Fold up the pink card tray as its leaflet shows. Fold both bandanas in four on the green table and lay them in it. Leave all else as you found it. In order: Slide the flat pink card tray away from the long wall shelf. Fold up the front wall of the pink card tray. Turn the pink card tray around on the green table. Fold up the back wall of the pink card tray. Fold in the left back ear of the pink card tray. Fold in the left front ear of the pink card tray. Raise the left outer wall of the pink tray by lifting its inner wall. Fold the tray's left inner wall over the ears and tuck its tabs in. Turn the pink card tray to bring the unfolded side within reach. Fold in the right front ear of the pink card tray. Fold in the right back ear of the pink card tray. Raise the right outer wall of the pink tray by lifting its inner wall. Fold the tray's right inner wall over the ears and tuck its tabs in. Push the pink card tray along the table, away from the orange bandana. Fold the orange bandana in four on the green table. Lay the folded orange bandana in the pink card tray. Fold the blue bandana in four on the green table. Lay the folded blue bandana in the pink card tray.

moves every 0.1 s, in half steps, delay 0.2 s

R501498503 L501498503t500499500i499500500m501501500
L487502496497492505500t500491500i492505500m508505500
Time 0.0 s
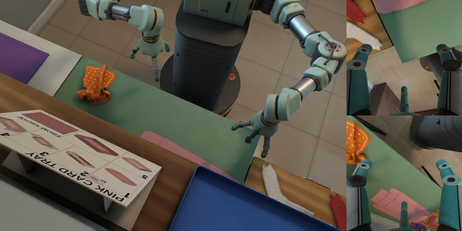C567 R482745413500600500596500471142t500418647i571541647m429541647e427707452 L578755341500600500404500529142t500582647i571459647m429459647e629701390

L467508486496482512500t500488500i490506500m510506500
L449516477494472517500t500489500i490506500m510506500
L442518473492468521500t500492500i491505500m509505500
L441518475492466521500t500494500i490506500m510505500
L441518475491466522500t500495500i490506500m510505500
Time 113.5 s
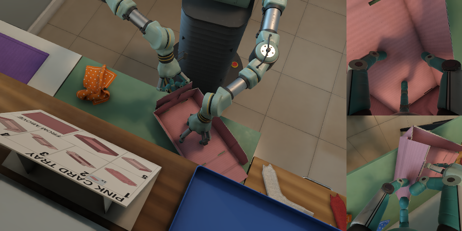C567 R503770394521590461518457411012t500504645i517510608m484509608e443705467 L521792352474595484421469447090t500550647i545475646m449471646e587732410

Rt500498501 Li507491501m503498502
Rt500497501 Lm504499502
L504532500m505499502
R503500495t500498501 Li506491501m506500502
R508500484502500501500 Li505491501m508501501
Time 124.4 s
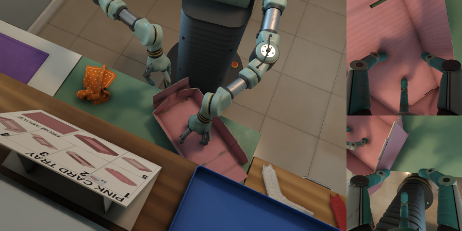C567 R493776406519594471449534579071t500456647i538522646m462522646e434717474 L522792351474595483421469447083t500550647i542474646m457475646e588732410

R538504443
R534512450t500498500 Li509492501m488490500
R529520456
R525524463t500497500
R520528470
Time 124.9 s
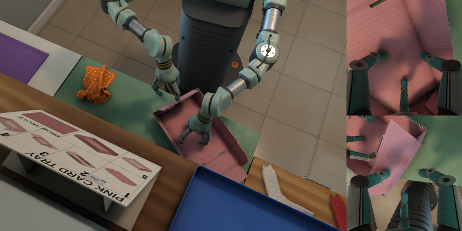C567 R501775393519594471449534579070t500458646i538522646m462522646e445717463 L522792351474595483421469447083t500550647i542474646m457475646e588732410

R516526477t500495501 Lm487489501
R509520487 Li510492502
hold
Rt500493501
Rt500492502 Lm487489500
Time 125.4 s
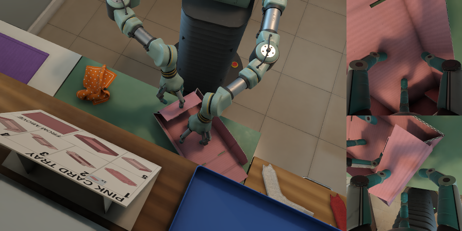C567 R505780387519594470450535579069t500459646i538522646m462522646e450721458 L522792351474595483421469447082t500550647i543475646m458476646e588732410

Rt500492502
Rt500492502
Rt500492501 Li509491500
R504512497t500492501
R504520496505500503500 Li508491500m492492500
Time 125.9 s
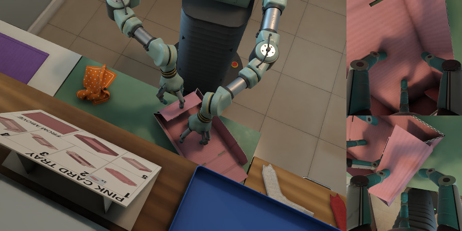C567 R505780387520593470450536579070t500457646i538522646m462522646e450721459 L522792352474595483421469447086t500550647i544475647m454473647e587732410

R505528494509500504500 Lm493494501
R504534496512500508500 Lm495495501
R504540497515500510500t500493502 Lm496496501
R504546497519500512500 Li506490500m497496501
R504550497521500511500 Li505490500m498496501
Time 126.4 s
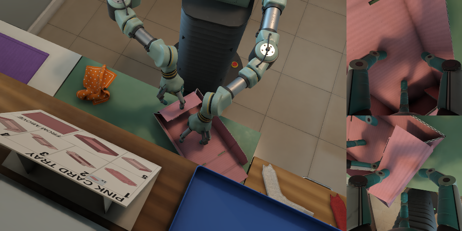C567 R505781387518594471449535579072t500455646i538522646m462522646e451721458 L522792352474595483421469447088t500550647i546476647m452472646e587732410

R504556497523500512500t500494503 Lm498496501
R503560499523500512500 L502534496i503489500m498497501
R503562499 L503536495i502489500m499497501
R503562499521500511500t500495503 L503536495i500489500
Rt500495504 Lm500497502
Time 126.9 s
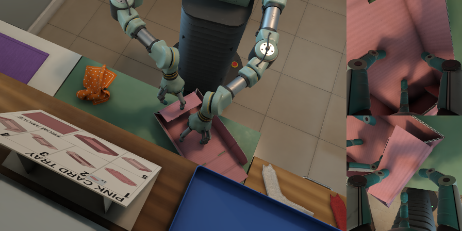C567 R505780387516595474448531580072t500455645i538522646m462522646e453720456 L522792353473595483421469448088t500550647i548475646m454473646e587733410

R503562499 Li498490501m500497502
Li497491501m501498502
Rt500495504 Li496491501
Li496492501m502498501
R503558499520500510500t500495504 Li495492501
R501544503513500506500 Lm503498501
R501532503508500502500 Li494493501m504498501
R501522503503500499500 Lm505498501
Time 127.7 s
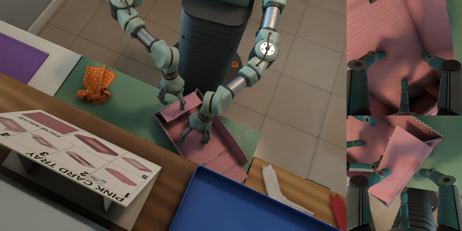C567 R505780387517595473448532579071t500456647i538522646m462522646e453720456 L522792353474595483421469447088t500550647i547473646m453474647e587733410

R502514501499500497500t500498501 Li494494501m506499501
R502508501499500497500 Li494495501m508500501
R502504501501500498500 L503534499i495496501m510500501
R501502503502500501500t500499499 Lm511501501
L502532501i495497502m512502501
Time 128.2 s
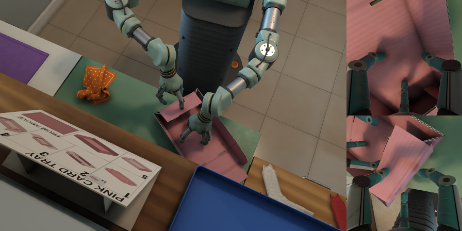C567 R505781387521592468450539577072t500454649i538522646m462522646e448722460 L522792352474595484421470447089t500550647i544472646m451473647e587732410

R502502501t500500499 Lm514502500
Rt500501499 Li494498502m515502500
Lm514502500
Rt500502499 Li495499502
Li496500502
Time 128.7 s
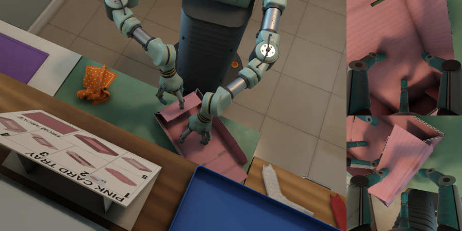C567 R505781387521592468450539578073t500454647i538522646m462522646e448722460 L522792352475595483421470447083t500550647i543472646m459475647e587732410

Rt500505499i496498500m504498500 L501530503m505500500
R498502504t500505500 Li496501502m503499500
R497502505t500505500m504498500 Li496501502m502499501
R496500507t500505500i496498500m504498500 Li497502502m500498501
R495500506t500505500m503498500 Lm499498501
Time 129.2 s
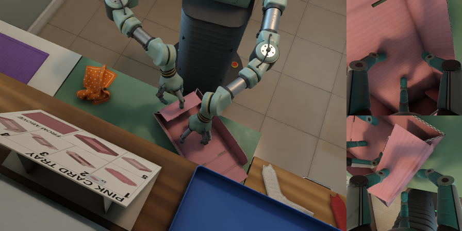C567 R505780387521592468450538577067t500456647i535520646m465520646e448722460 L522792352476595482421470447080t500550647i542473646m462476646e587732410

Rt500505500 Li498502502m498498501
R496502504t500505500 Li498503502m497497501
R498502504t500502500 Lm496497501
Rt500507498i493496498m507496498 Li499503502m495496501
Rt500515496i483490494m517490494 Lm494496501
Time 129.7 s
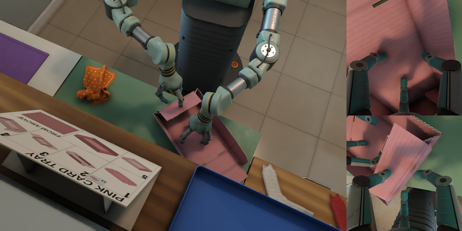C567 R505780388521592468450538577060t500460647i532519646m468518646e447722461 L522792352476595482421470446080t500550647i542473646m462477646e588732410

Rt500522493i474485489m525485489 Li500504502m493495501
Rt500500501i505503502m495503502 Lm492495501
Rt500492503 Li501504502m491494501
Rt500485506 Li502504502m491494500
Rt500487504 Lm490494500
